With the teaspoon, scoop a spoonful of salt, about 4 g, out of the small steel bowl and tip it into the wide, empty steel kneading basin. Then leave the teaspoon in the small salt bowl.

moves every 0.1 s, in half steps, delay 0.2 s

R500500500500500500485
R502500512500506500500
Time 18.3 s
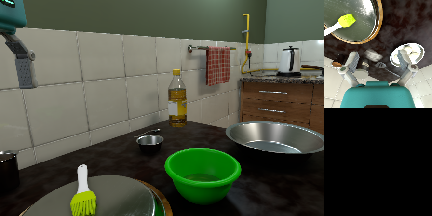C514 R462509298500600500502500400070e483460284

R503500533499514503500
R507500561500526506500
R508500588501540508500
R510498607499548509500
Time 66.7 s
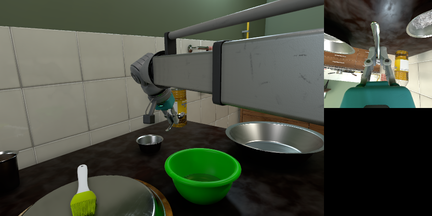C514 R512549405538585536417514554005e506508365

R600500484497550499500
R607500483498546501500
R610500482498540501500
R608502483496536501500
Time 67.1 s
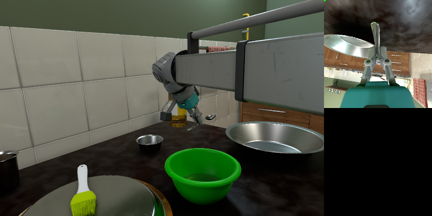C514 R534550401548586518443515580005e521508370

R605508480493530509500
R601516479490524519500
R590522483485516531500
R574524488483510542500
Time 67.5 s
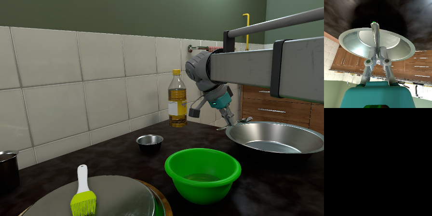C514 R557551397545589503461516591005e543508372

R561522491483506547500
R550514493481502547500
R545506497481500547500
R544496499483500547500
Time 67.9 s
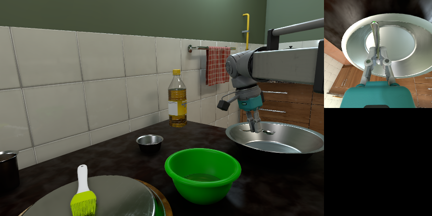C514 R571556395513598488461516590005e569508376

R539488501483500548500
R532480506481500549500
R529474509481500547500
R529468511483500547500
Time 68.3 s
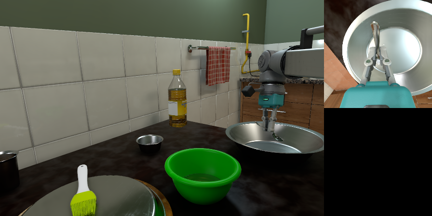C514 R580554396478594475455513588005e591508383

R529462511484500544500
R525460510484500540500
R515470507490502527500
R505484502496502514500
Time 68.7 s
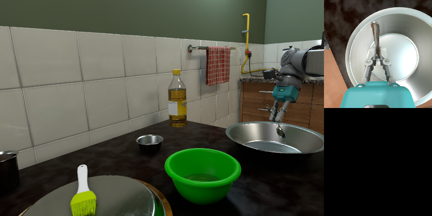C514 R586546398449578464451509587005e609508391

R495494498
R483500493
R455506482500498494500
R429510472502498489500
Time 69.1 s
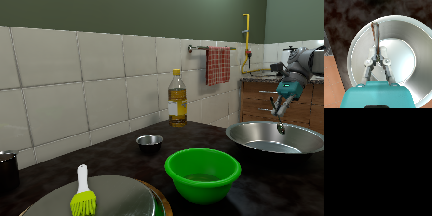C514 R585544398444574463452507587005e610508391

R432512475504500488500
R453508483504502492500
R478502491
R492500496499500498500
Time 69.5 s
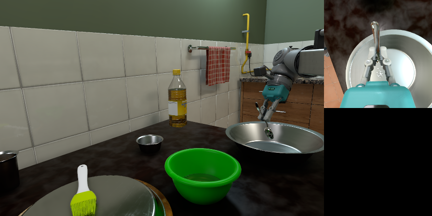C514 R572546393450579464452509587005e597508385

hold
hold
R495508498504500492500
R488518496509500482500
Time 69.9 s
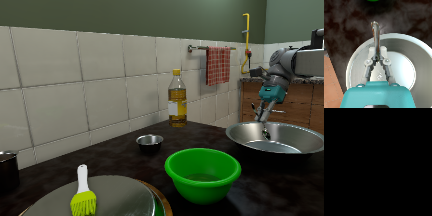C514 R571546392450579464452510587005e595508385

R478528493512498468500
R471534491517496458500
R466532489519496453500
R464524489521494450500
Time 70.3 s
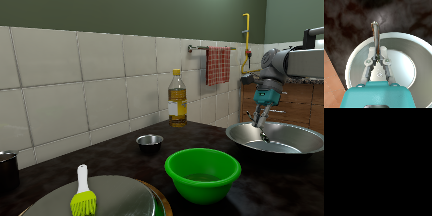C514 R567552391469590471453512587005e584508380

R462516490521490450500
R462508490521488452500
R461500491524482453500
R456492490523474458500
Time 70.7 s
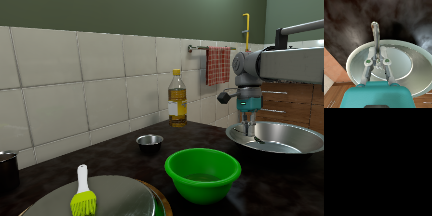C514 R559556388506599485453516587005e561508371

R448490491519464470500
R442492493513454483500
R439496496507448491500
R442498499503448497500
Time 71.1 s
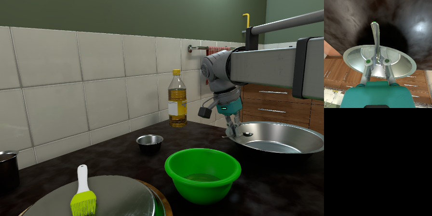C514 R548554387529595505435516574005e542508361

R446500502500446500500
R447500506498446501500
R448500510496446501500
R452502513495446504500
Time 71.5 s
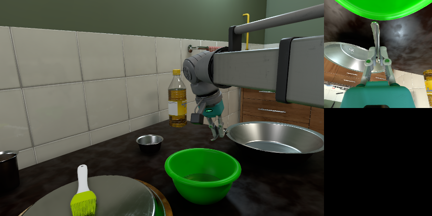C514 R536554387527595517411517543005e532508356

R453504517492446503500
R452504521490446501500
R454504527485448501500
R455504529483450500500
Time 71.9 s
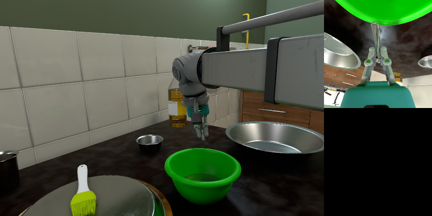C514 R525555390517596521402517503005e527508358

R453504534482450498500
R452504538482448496500
R451502541479450495500
R449502541478452491500
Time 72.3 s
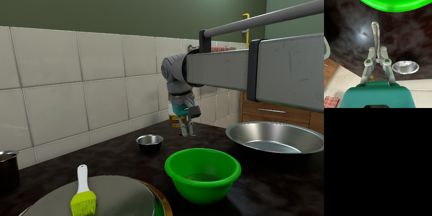C514 R515556398512598514408516463005e520508369

R446500545478452486500
R445498547479454484500
R443494548479456482500
R445492543481460481500
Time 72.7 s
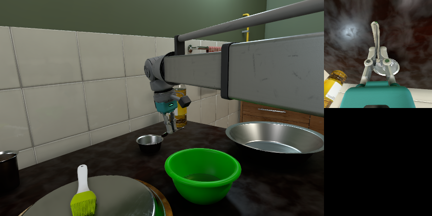C514 R503556407518598503429515431005e506508384

R456492532486470484500
R469492521490480489500
R484496510495490493500
R495498504499496498500
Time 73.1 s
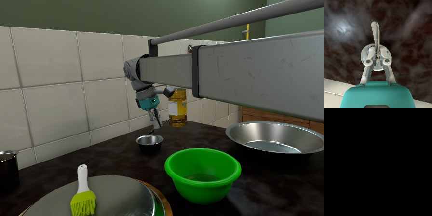C514 R494554414530595497449513415005e491508394

hold
hold
R502502499
R502510499e500512500
